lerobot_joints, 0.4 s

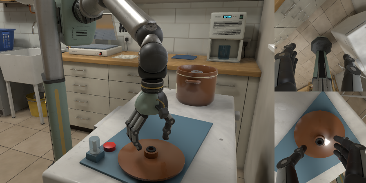R joints 19 103 -95 47 -24 53 -105, 57 -890 936, 0 1 -100, -100 10 1, 76, tips 0 -48 145, 23 45 146, 0 46 146, -23 46 146. L joints 136 22 -107 119 -69 37 -82, 407 59 1178, 0 0 -100, 0 -100 0, 126, tips 0 76 145, 23 -74 147, 0 -74 147, -23 -74 147. Torso joints 786. Base. Camera -224 -1373 1269, 42 85 -32, 90 -44 0
{"right_j1.pos": 18.9, "right_j2.pos": 103.2, "right_j3.pos": -95.0, "right_j4.pos": 47.4, "right_j5.pos": -24.2, "right_j6.pos": 53.2, "right_j7.pos": -105.4, "right_grip.pos": 60, "right_thumb_x.pos": 0.0, "right_thumb_y.pos": -47.7, "right_thumb_z.pos": 144.7, "right_index_x.pos": 23.0, "right_index_y.pos": 44.7, "right_index_z.pos": 145.9, "right_middle_x.pos": 0.0, "right_middle_y.pos": 45.9, "right_middle_z.pos": 146.1, "right_ring_x.pos": -23.0, "right_ring_y.pos": 45.9, "right_ring_z.pos": 146.2, "left_j1.pos": 136.0, "left_j2.pos": 22.2, "left_j3.pos": -107.3, "left_j4.pos": 119.4, "left_j5.pos": -69.2, "left_j6.pos": 37.3, "left_j7.pos": -82.3, "left_grip.pos": 100, "left_thumb_x.pos": 0.0, "left_thumb_y.pos": 75.7, "left_thumb_z.pos": 144.9, "left_index_x.pos": 23.0, "left_index_y.pos": -74.0, "left_index_z.pos": 146.6, "left_middle_x.pos": 0.0, "left_middle_y.pos": -74.0, "left_middle_z.pos": 146.6, "left_ring_x.pos": -23.0, "left_ring_y.pos": -74.0, "left_ring_z.pos": 146.6, "t1.pos": 786.0, "forward.pos": 0.0, "left.pos": 0.0, "turn_left.pos": 0.0}

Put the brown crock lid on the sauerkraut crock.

{"right_j1.pos": 22.8, "right_j2.pos": 99.4, "right_j3.pos": -100.5, "right_j4.pos": 45.0, "right_j5.pos": -20.7, "right_j6.pos": 52.1, "right_j7.pos": -102.7, "right_grip.pos": 47, "right_thumb_x.pos": 0.0, "right_thumb_y.pos": -38.8, "right_thumb_z.pos": 144.7, "right_index_x.pos": 23.0, "right_index_y.pos": 37.0, "right_index_z.pos": 145.9, "right_middle_x.pos": 0.0, "right_middle_y.pos": 37.0, "right_middle_z.pos": 146.1, "right_ring_x.pos": -23.0, "right_ring_y.pos": 37.5, "right_ring_z.pos": 146.2, "left_j1.pos": 136.0, "left_j2.pos": 22.3, "left_j3.pos": -107.3, "left_j4.pos": 119.5, "left_j5.pos": -69.2, "left_j6.pos": 37.3, "left_j7.pos": -82.3, "left_grip.pos": 100, "left_thumb_x.pos": 0.0, "left_thumb_y.pos": 75.7, "left_thumb_z.pos": 144.9, "left_index_x.pos": 23.0, "left_index_y.pos": -74.0, "left_index_z.pos": 146.6, "left_middle_x.pos": 0.0, "left_middle_y.pos": -74.0, "left_middle_z.pos": 146.6, "left_ring_x.pos": -23.0, "left_ring_y.pos": -74.0, "left_ring_z.pos": 146.6, "t1.pos": 786.1, "forward.pos": 0.1, "left.pos": 0.0, "turn_left.pos": 0.0}
